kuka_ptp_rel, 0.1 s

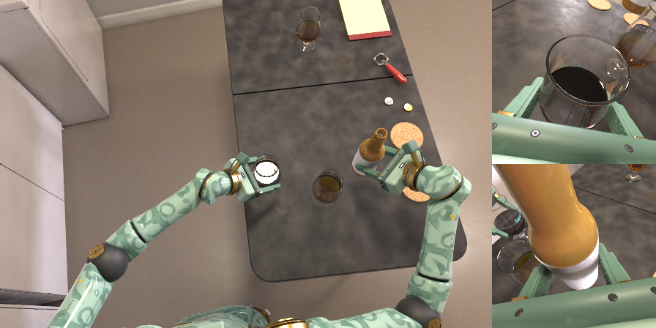R joints -7 64 41 86 -103 92 -85, 436 -565 172, 68 45 -58, 59 -80 9, 59. L joints 70 -19 -76 52 -121 43 -27, 488 -312 74, 19 -80 -56, -97 -23 -1, 81. Torso joints 368. Camera 125 -209 1088, 37 -4 -93, -21 -98 -4

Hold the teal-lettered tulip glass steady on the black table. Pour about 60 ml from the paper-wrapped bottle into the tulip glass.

R: PTP_REL {A1 -1.57, A2 -3.17, A3 1.82, A4 0.54, A5 -1.48, A6 -1.67, A7 1.64}
R: GRIP(48.8)
L: GRIP(77.0)
